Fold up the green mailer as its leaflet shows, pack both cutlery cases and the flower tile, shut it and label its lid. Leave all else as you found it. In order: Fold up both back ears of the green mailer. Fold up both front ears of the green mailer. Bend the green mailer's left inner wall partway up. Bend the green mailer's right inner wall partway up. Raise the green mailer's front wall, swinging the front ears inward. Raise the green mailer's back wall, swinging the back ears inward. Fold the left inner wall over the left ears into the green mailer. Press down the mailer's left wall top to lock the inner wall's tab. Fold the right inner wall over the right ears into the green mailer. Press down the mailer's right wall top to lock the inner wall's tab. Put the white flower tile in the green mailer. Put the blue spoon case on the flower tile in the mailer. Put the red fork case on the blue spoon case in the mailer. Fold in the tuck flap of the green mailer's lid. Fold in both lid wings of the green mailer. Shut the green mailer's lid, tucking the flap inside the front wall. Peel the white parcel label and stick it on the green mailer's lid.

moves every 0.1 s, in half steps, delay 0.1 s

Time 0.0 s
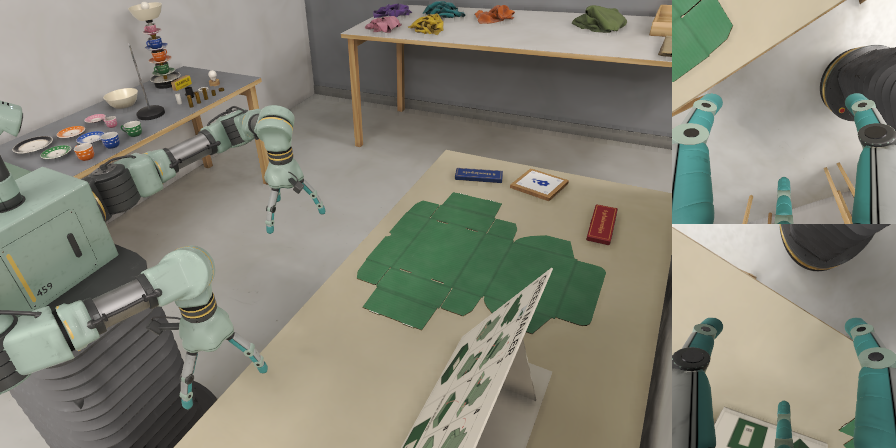C534 R428679407500600500553500585142t500418647i571541647m429541647e368619369 L454670521500600500448500415142t500582647i571459647m429459647e417634576

R497498500 L497496500
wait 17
R496496498t500501500i499500500m501500500 L497498497500498500500t500499500i499501500m501500500
R492496491501500499500t500509500i492496500m508496500 L496500484501484499500t500491500i492505500m508505500
R487498482t500512500i490494500m510494500 L494500470503468500500t500488500i490506500m510506500
R481498474t500511500i491494500m509494500 L495500459503456500500t500489500i490505500m510506500
R479498471501500499500t500508499i491495499m509495499 L495500453503450500500t500492500i491505500m509505500
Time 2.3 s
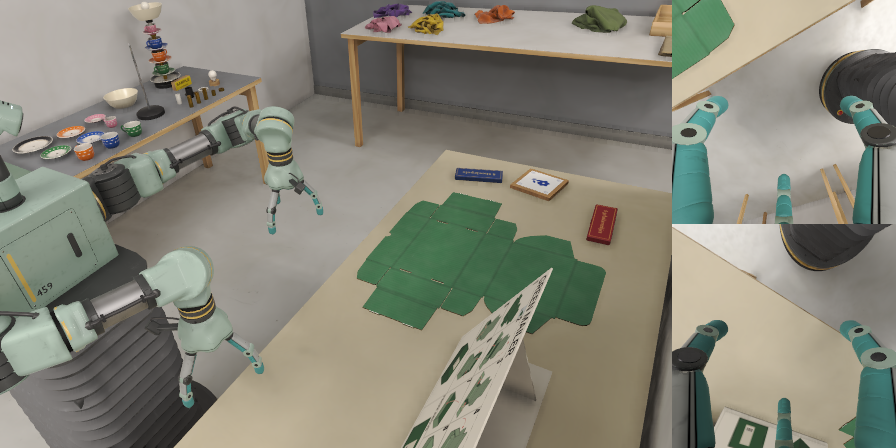C534 R427679405500600501553499585125t500430647i561535647m439535647e367619367 L454671518500600501459501409125t500571647i561465647m439465647e419634574

R479498471503500497500t500506500i491495500m509495500 L495502453503448500500t500494500i490505500m510506500
R480498472t500505500i491495500m509495500 L494502454503448500500t500495500i490506500m510506500
R480498472t500506500i490494500m510494500 L494502454503448500500t500495500i491506500m510505500
R480498472503500500500t500507500i490494500m510494500 L494502454503450500500t500493500i490506500m510506500
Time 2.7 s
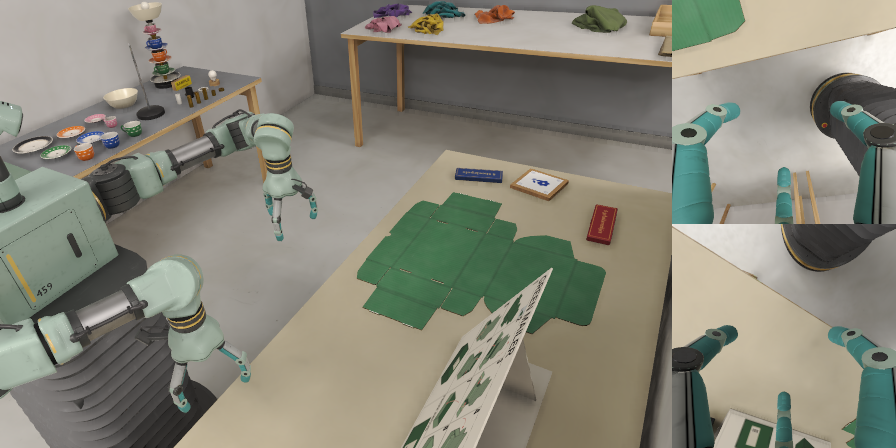C534 R424679401501600502553498585107t500436647i552530647m448530647e363620362 L453671512499600502483502401106t500564647i551470647m449471647e423635569

R480498472504500499500t500508500i490494500m510494500 L495502453503448500500t500492500i490506500m510506500
R480498472t500508500i490494499m510494499 L495502453503448500500t500492500i490506499m510506499e527500462
R480498472t500508500i490494495m510494495 L494504452503448500500t500492500i490506494m510506494e527496459
R479496471501500499500t500508500i490494491m510494491 L495502453503448500500t500491500i489506490m510506490e524490462
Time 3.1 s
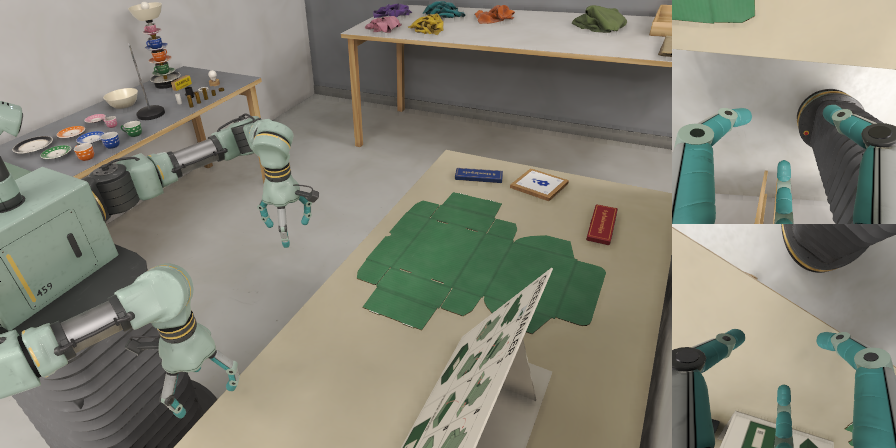C534 R421679396502600504552496585078t500447647i538522645m462522645e359620358 L453672504498600503515504401078t500554647i538478645m462478645e428635563

R480496472501500499500t500508500i489494487m511494487 L494502454504448502500t500491499i489506487m511506487
R479496471503500497500t500511494i491495490m509495490 L494502454503448500500t500489495i492505491m508505491
R480498472t500512491i497498494m503498494 L495502453503448500500t500488491i497502495m503502495e525498456
R480498472503500497500t500512489i498499498m502499498 L495502453503450500500t500488488i498501498m502501498
